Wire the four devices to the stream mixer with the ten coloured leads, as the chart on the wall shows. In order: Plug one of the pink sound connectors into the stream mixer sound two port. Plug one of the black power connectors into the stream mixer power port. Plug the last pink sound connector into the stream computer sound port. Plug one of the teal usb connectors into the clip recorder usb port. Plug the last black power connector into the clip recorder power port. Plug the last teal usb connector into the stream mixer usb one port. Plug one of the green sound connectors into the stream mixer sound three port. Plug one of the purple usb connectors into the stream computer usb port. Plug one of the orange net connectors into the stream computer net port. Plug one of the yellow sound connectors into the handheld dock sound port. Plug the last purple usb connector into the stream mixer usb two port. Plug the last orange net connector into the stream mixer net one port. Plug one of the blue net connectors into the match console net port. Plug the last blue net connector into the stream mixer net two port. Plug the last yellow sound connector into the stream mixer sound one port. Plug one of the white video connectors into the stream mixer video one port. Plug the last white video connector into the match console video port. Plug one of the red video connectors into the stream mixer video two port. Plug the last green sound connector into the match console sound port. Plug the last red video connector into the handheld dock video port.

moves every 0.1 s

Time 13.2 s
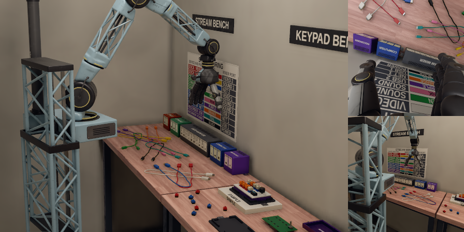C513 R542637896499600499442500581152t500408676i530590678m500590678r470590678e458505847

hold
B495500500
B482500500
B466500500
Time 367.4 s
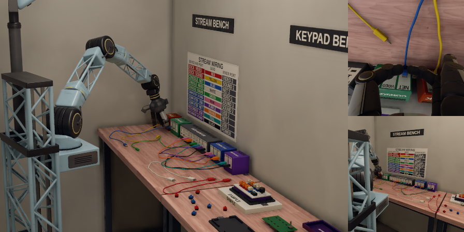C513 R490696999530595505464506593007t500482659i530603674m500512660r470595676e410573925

R505500501t500512492m500482489
Rt500514491m500480487
Rt500516490m500477485
Rt500517489m500475483
Rt500519488m500473481
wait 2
R503500501t500516490m500477485
Rt500511493i500504498m500484490
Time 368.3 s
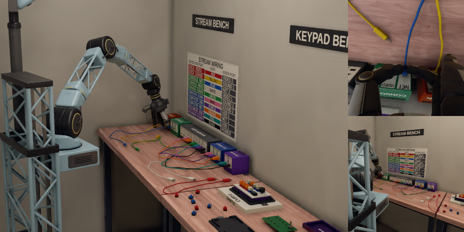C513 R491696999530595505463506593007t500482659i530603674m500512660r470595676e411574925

R502500500t500504498i500501499m500494497
R500499500t500499500i500499500m500500501r500501500
Ri500499501m500501500r500500501
Rt500499500i500496502r500499500
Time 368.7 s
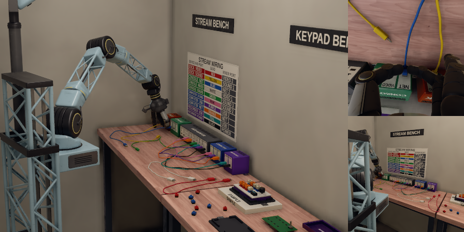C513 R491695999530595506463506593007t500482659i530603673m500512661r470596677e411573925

Rt500498500m500502500r500500499
Rt500496500i500501500m500504500r500502499
R500500500500500501500t500497500i500502499m500504500r500505498
R499500500501500502500r500505498
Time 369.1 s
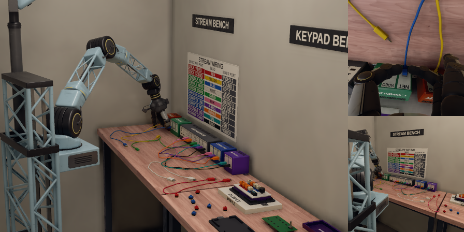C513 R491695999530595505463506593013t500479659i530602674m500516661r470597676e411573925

R499500499501500503500i500502499
R499500499500500503500i500501500r500501499
R499500500500500503500t500501500i500512492r500512493
R498501500500500504500t500502499i500510493r500516490
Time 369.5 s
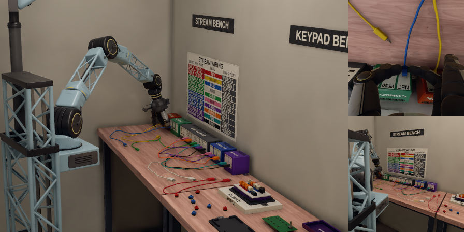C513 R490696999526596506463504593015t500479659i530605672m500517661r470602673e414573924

R499501499501500504500i500515489r500516489
R499500499501499503500i500510492r500512490
R499500499500499503500m500500499r500510492
R498500499500500503500i500505496
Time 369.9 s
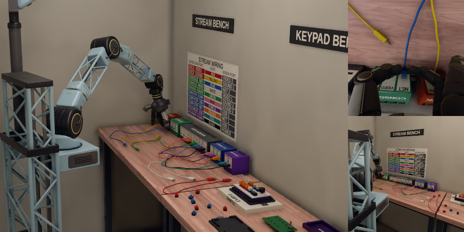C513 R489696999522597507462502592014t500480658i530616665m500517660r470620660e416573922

R499501499500500503500i500506495r500504497
R499500499501500503500
R499500500501500503500i500505496
R500500500500500503500i500505496r500501499
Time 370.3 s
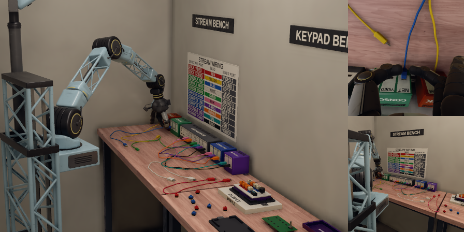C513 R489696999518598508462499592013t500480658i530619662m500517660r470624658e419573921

R499500500i500505496
Ri500503497
hold
Rt500504500m500497500
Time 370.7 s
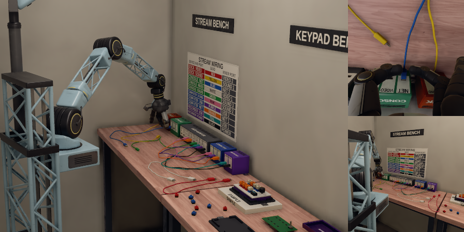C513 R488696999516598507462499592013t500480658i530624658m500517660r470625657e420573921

Rt500505500m500495500
Rt500505500
Rt500504500m500495500
Rt500504500m500495500
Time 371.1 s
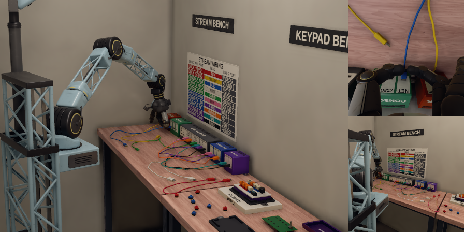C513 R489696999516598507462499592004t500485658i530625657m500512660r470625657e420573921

Rt500504500m500495500
Rt500504500m500495500
Rt500504500m500495500
R501500500t500505500m500495500
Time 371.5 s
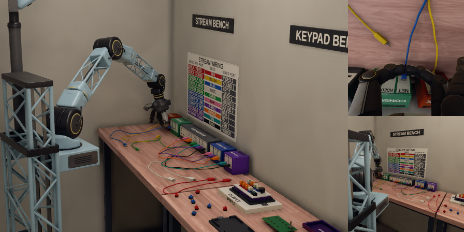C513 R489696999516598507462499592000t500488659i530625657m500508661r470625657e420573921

R503500500t500505499m500495499
R505500501t500506499
R506500501t500502498m500497498
R507501501t500503497i500498502m500493496r500498502
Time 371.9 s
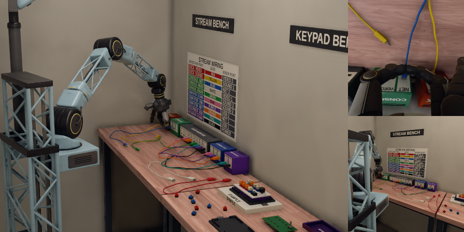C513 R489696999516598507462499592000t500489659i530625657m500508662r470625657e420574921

R508502502t500505496i500493506m500490494r500493506
R510501502t500506496i500493506m500489494r500493506
R511501503t500506497i500492506m500491495r500492506
R512501502t500504498i500492506m500492496r500492506
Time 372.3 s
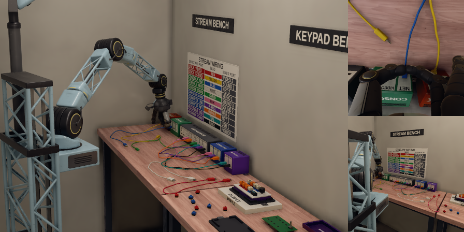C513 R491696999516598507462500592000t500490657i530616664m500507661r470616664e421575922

R512501502t500505498i500492506m500490495r500492506
R512502502i500492505r500492505
Ri500492505r500492505
Ri500492505r500492505
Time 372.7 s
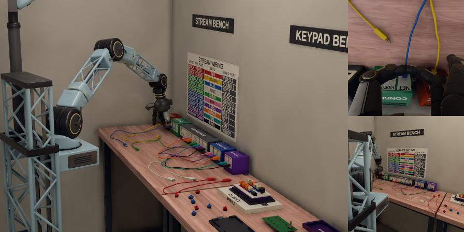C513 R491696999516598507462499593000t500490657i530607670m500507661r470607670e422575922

Ri500492505r500492505
R512502502i500492504r500492504
Rt500505498i500495502
R512502502i500497501
Ri500496501r500496502
hold
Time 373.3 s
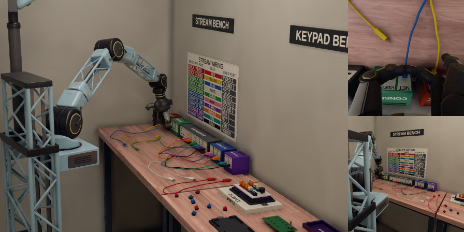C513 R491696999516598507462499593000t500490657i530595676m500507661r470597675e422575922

R510502502t500504498i500501500m500491495r500499500
R508501502t500499499i500513494m500498497r500508496
R506501501t500494501i500522487m500506499r500517490
R504501500t500492501i500517489m500508500r500525484
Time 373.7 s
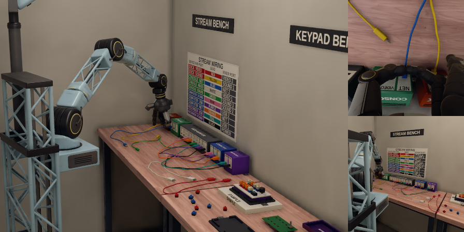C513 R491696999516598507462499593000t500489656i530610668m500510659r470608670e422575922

R502500499t500492502i500516489r500522484
R500499498t500491503i500511491r500513490
R498498497t500492503i500508494e497497499
R496498498m500501500e496497499
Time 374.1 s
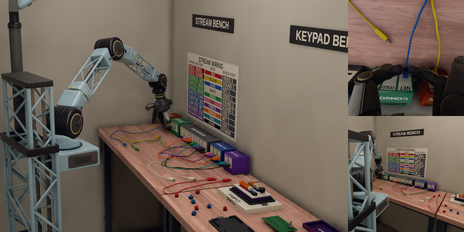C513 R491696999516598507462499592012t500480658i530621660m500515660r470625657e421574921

R495494499500499501500t500499501i500505496e496495498
R496486499t500502500
R497482496499500503500t500499499i500502498m500504500
R495486493496500507500t500496499m500506500
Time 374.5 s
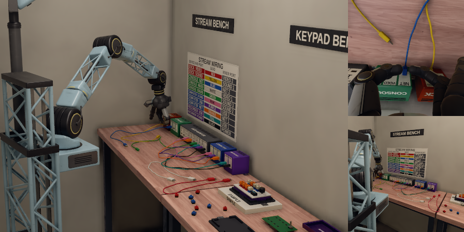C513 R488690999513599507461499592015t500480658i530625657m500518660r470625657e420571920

R490493485495505510500
R481496476495513511500
R472495467497522509500
R467497461498530505500
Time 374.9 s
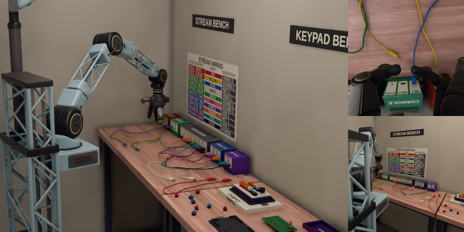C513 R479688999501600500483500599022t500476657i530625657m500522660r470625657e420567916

R464500457499536502500
R461500457499538501500e462469483
R462500456499538501500e462471483
R463500457499538501500e464474482
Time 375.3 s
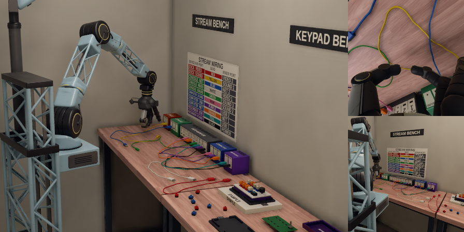C513 R464689982500600500536500593022t500476657i530625657m500522660r470625657e406554909

R463500456499538501500e465475481
R463500456499537501500e466477480
R462501457499536501500e467479479
R463503458499536501500
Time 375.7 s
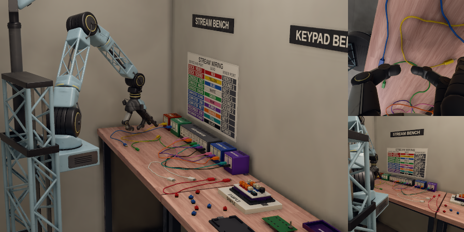C513 R448689964500600500579500561022t500476657i530625657m500522660r470625657e392543900

R466509462499530501500
R472516468499520500500
R480520477499511500500
R488518485
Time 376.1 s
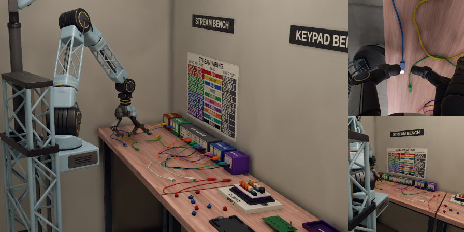C513 R437695952500600500592500538022t500476657i530625657m500522660r470625657e384540895

R494512493
R498506497
hold
hold
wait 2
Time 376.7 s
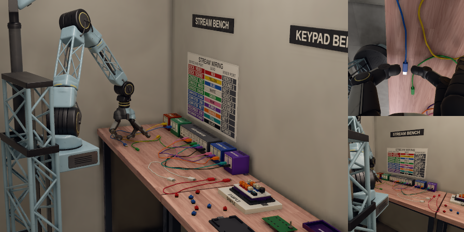C513 R436697951500600500592500538022t500476657i530625657m500522660r470625657e384540896

R500501500498500499500
R500502501497500497500
R499503502495500495500
R499504501493500494500
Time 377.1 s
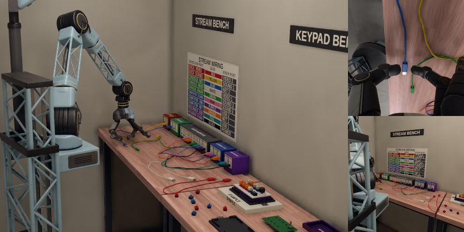C513 R436698951504600494592498538022t500476657i530625657m500522660r470625657e381542899

R498506500491500493500
R499507500490500492500
R499506501491500492500
R499506501493500494500
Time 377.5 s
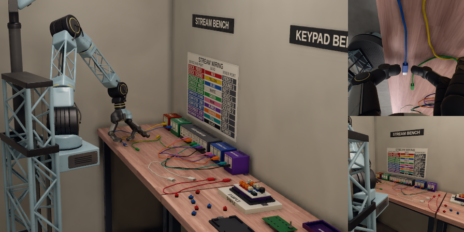C513 R436701951514597482592494539022t500476657i530625657m500522660r470625657e371548906

R500508500496500496500
R500511499498500498500t500503501m500498500e492511511
R500508499t500506501m500495500e495507507
Rt500506500m500495500
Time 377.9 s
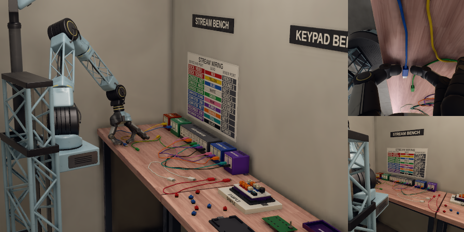C513 R436704951517596479592493539019t500478658i530625657m500520660r470625657e367553911

R500500500t500505500m500495500
Rt500503500m500495500
Rt500503500m500495500
Rt500501498i500499501m500495497r500499501
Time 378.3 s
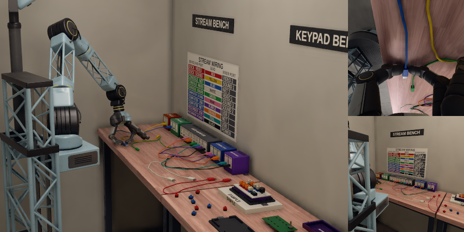C513 R436704951517596479592492539010t500482659i530625657m500515661r470625657e367553911

Rt500508494i500494505m500485491r500496504
Rt500514490i500493506m500477484r500492507
Rt500515490i500493506m500476484r500491507
R500498500t500517490i500492506m500475484r500492507
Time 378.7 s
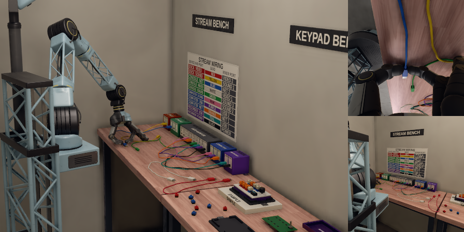C513 R436704951517596479592492539008t500482658i530618663m500514659r470616664e367553911

R500491500i500492506m500474484r500492506
R500483500i500492506m500474483r500492505
R500474499t500518489i500492505m500473482r500492505
R501467499500499500500i500492505r500493504
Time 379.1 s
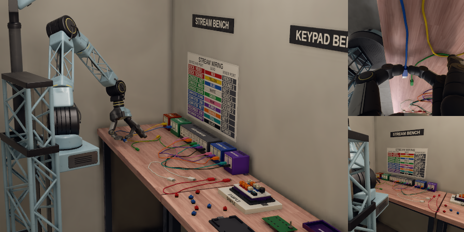C513 R436696951517596479592492539007t500483658i530607670m500513660r470607670e366549907

R507458497500494500500r500492504
R514455495499487500500i500494503r500493504
R529463490499474500500r500493503
R540476486500463500500i500496502r500494503
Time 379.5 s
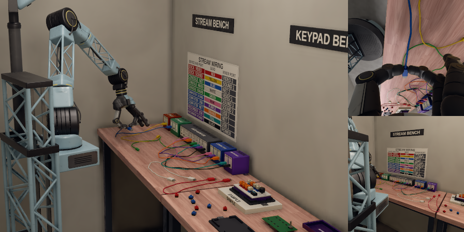C513 R444680948521596484578493562007t500483658i530600674m500514660r470598675e370539894

R543485484500461499500i500496502
R538489486500465499500
R527493490500474499500
R519496494500483499500i500497501r500499500
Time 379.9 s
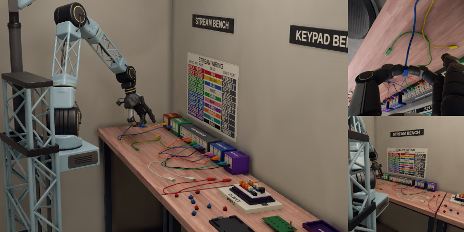C513 R458676943526596495543493590007t500483658i530597675m500514660r470595676e381532883

R509498496500491499500
R503499499
hold
hold
R508500498499500501500
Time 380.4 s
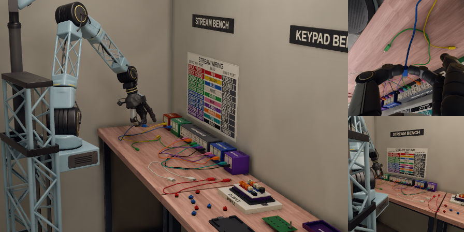C513 R460676943527596497539493592007t500483658i530595676m500514660r470595676e383531881

R518501496499499501500e509503506
R531504492499493501500e517503505
R537508488499486501500e525503502
R541510486500481500500e527503501
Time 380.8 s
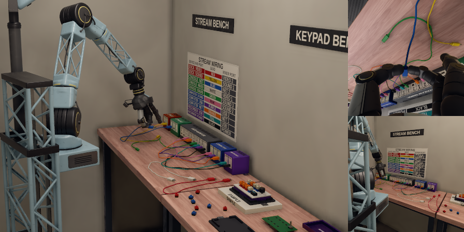C513 R471678940526597497529495595007t500483658i530595676m500514660r470595676e390533883

R541511486500479500500e524504503
R540511487500479500500e524505503
R540511487500479500500e527506502
R540511487501479499500e530506500
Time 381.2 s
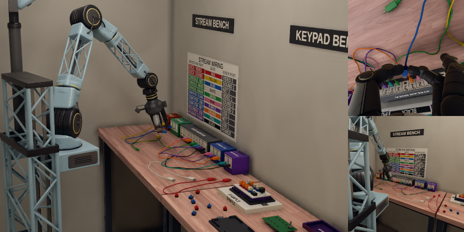C513 R487683935524597504500495600007t500483658i530595676m500514660r470595676e401535885

R539511487501479499500e532506499
R539512488500479499500e534509499
R540514490500480499500e536511499
R538516494500484500500e538513501
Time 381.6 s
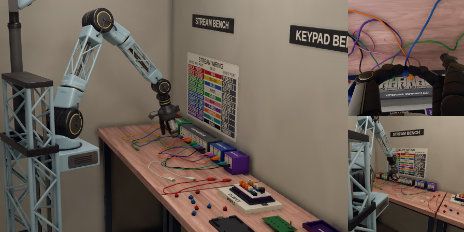C513 R503688930522597512471495595007t500483658i530595676m500514660r470595676e414539884

R534518498500489500500
R525516502
R515511504
R505505503
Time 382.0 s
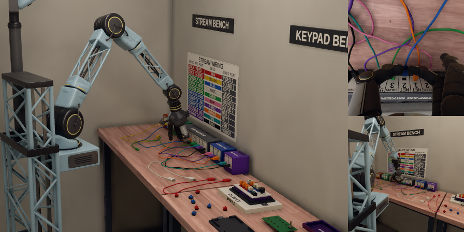C513 R514694930520597514461495592007t500483658i530595676m500514660r470595676e426544886

hold
R500500500
R500500500
hold
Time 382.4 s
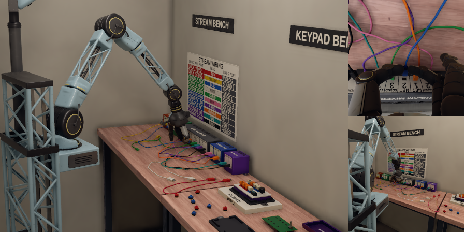C513 R515695930521597514462495592007t500483658i530595676m500514660r470595676e427544886

hold
hold
R503501501500499499500
R507502503
R509502503
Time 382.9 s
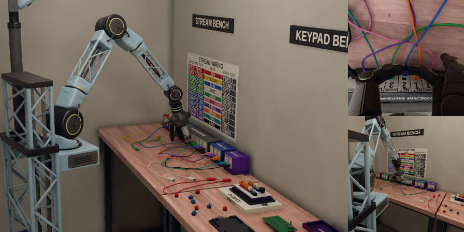C513 R516695931522597514461495592007t500483658i530595676m500514660r470595676e427545887

R507502503500500499500
R505502501
R503501501
R503501501
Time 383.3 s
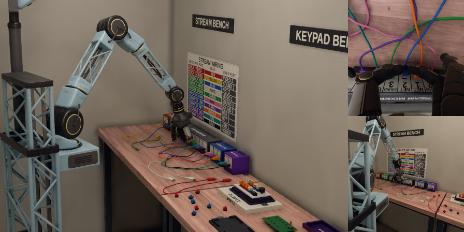C513 R518696932522596514461496592007t500483658i530595676m500514660r470595676e429546888

R503500501
R503500501
R504500501
R504500501
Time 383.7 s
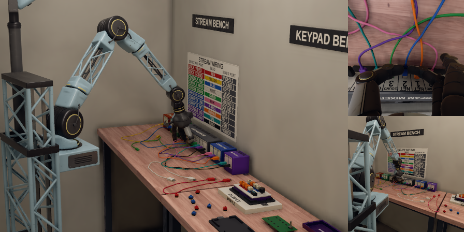C513 R519696932522596514461496592007t500483658i530595676m500513660r470595676e429547888

R504500501
R504500501
hold
hold
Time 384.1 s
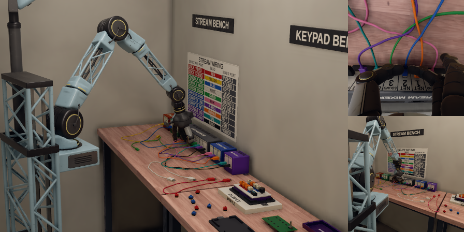C513 R520696932522596514461496592007t500483658i530595676m500514660r470595676e430547888

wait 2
R504501501t500515491i500499500m500476485r500499500
Rt500510494m500483491
R503500501t500504498m500494497r500501500
R501499501500499500500t500499500i500501500m500500501r500501500
Rm500501500
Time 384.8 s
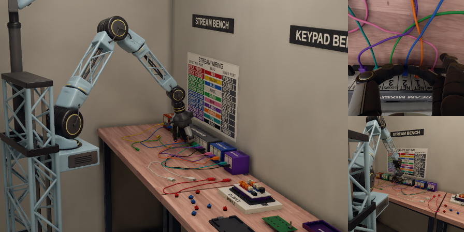C513 R520696932523596514461496592007t500483658i530594676m500514660r470595676e429547888

R500499500t500499500
R500500500t500498500m500502500
Rt500496500m500503500
R499501500499500501500t500497500i500508496m500503500r500508496
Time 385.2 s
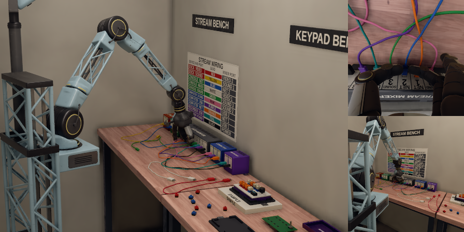C513 R520696933522596514460496592012t500481658i530595676m500516661r470595676e429547888

R498501499498500502500
R497500500498500503500
R497500500498500503500i500512493r500512493
R497500500t500501500i500516490r500515491
